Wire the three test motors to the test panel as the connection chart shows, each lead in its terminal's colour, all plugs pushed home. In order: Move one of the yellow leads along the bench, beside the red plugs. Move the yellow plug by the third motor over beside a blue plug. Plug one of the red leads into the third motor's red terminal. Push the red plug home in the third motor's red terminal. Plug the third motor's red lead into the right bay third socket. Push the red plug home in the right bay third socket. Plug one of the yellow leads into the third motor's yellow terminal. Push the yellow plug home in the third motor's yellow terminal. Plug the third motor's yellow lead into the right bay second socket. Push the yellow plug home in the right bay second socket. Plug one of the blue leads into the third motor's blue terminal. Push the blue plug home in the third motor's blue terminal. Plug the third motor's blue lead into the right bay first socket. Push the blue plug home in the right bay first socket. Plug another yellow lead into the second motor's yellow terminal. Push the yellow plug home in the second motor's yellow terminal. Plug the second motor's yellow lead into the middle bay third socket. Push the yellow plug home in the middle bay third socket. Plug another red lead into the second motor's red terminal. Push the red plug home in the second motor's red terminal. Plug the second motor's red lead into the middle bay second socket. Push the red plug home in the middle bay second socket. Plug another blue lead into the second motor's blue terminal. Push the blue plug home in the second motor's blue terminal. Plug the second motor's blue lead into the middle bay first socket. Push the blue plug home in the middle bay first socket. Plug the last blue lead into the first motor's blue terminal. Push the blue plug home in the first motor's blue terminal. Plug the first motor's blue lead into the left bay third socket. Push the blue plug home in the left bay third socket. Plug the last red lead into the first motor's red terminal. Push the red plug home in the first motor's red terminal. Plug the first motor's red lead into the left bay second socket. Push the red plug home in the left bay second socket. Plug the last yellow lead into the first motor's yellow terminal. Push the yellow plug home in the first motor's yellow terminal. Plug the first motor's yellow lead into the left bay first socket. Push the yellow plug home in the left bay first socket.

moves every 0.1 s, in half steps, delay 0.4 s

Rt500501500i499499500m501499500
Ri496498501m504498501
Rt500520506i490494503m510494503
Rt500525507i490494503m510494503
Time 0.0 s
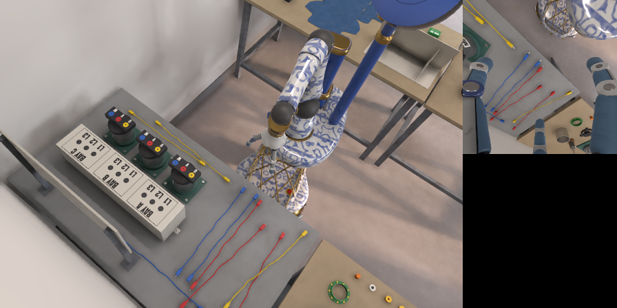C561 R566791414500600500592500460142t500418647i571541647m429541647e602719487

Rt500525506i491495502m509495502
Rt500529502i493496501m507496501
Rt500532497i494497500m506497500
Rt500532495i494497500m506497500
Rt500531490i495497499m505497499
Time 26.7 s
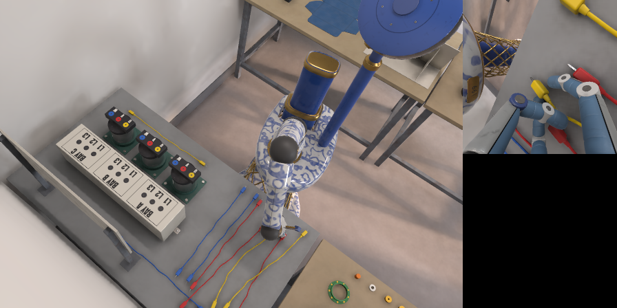C561 R588866369532585541448552432032t500528603i520509646m480509646e569746391

R471440509502494498500i502498499m498498499
R451442527503488497500i501498500m499497500
R433458548507480496500m499498500
R422472563509474496500
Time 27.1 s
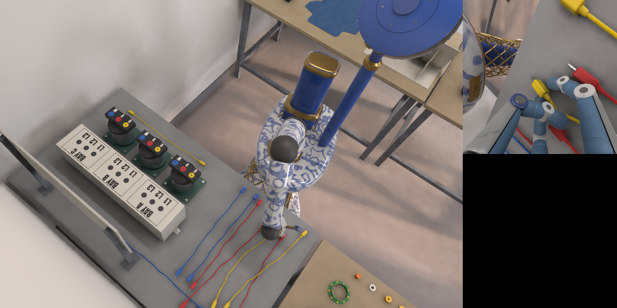C561 R588862369532585541448552432033t500528603i518513647m481513647e570743394

R417480570509472496500
R416482572509472496500
R418482572510472498500
R418482572510472498500
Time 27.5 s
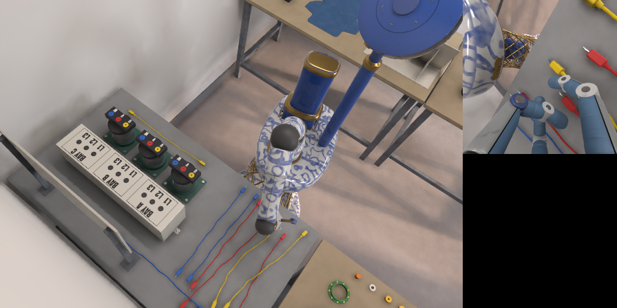C561 R577852376529584547457555429033t500528603i520511647m480511646e567738401

R418482572510472498500m501500500
R416482572510474500500
R416482572510472500500
R415480570508472500500
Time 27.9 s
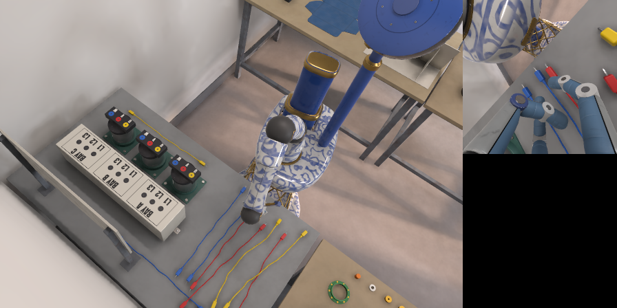C561 R559848391521580556472560425033t500528603i520511647m480511646e564736407

R417480570508472500500
R418482572510472500500
R418482572511472502500
R415482570509472502500
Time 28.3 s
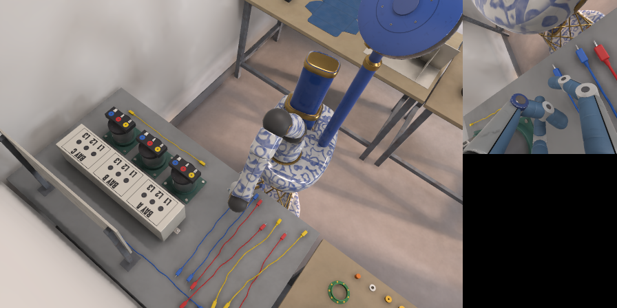C561 R544844404513577563486564424033t500528603i520511647m480511646e562734411

R415482570509472502500
R415484570509472502500
R415486570509472502500e486494528
R415488570507472503500
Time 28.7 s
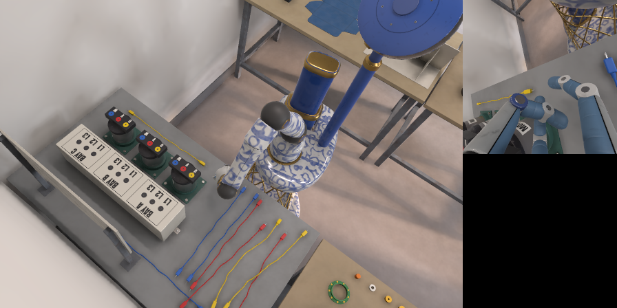C561 R526840419501573568500568427033t500528603i520511647m481511646e560732416

R413490569505472503500
R412490565505470503500
R410492565505470503500
R410494565503472503500
